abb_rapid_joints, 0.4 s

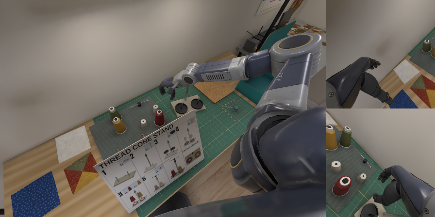R joints 51 92 -123 85 83 -21 16, 559 -248 153, 1 -1 -100, 91 42 0, 43, tips 15 18 124, 23 76 126, 6 76 125, -10 40 66, -21 39 59. L joints 80 69 -55 109 68 -93 14, 443 380 371, 0 0 -100, -100 0 0, 96, tips 15 12 123, 21 -106 124, 4 -106 125, -13 -107 122, -28 -104 102. Torso joints 745. Base. Head -23 54. Camera 101 -28 737, 54 -23 -81, -39 -92 0
T_ROB_R: MoveAbsJ [51.3,91.5,-123.1,84.6,82.9,-20.7,16.2], vmax, fine, tool0;
T_ROB_R: g_MoveTo 43.0;
T_ROB_R: Set_thumb [15.1,17.8,124.4];
T_ROB_R: Set_index [23.3,75.8,125.7];
T_ROB_R: Set_middle [6.0,75.8,125.2];
T_ROB_R: Set_ring [-9.8,40.3,66.0];
T_ROB_R: Set_little [-21.2,39.4,59.1];
T_ROB_L: MoveAbsJ [80.0,69.4,-55.1,108.7,67.5,-92.7,14.1], vmax, fine, tool0;
T_ROB_L: g_MoveTo 96.0;
T_ROB_L: Set_thumb [15.1,12.0,123.1];
T_ROB_L: Set_index [21.1,-105.7,124.2];
T_ROB_L: Set_middle [4.0,-106.2,125.3];
T_ROB_L: Set_ring [-12.5,-106.9,121.5];
T_ROB_L: Set_little [-28.1,-104.4,102.2];
Set_torso [745.5];
Set_base [0.0,0.0,0.0];
Set_head [-22.9,54.3];

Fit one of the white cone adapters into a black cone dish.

T_ROB_R: MoveAbsJ [46.6,84.6,-116.5,77.3,95.9,-26.3,-8.9], vmax, fine, tool0;
T_ROB_R: g_MoveTo 44.5;
T_ROB_R: Set_thumb [15.1,16.8,124.4];
T_ROB_R: Set_index [23.3,76.0,125.9];
T_ROB_R: Set_middle [6.0,76.8,125.2];
T_ROB_R: Set_ring [-10.8,40.3,66.1];
T_ROB_R: Set_little [-21.2,39.4,60.1];
T_ROB_L: MoveAbsJ [80.1,69.3,-55.2,108.7,67.4,-92.6,14.0], vmax, fine, tool0;
Set_torso [746.3];
Set_base [-0.1,-0.1,0.0];
Set_head [-22.7,54.2];
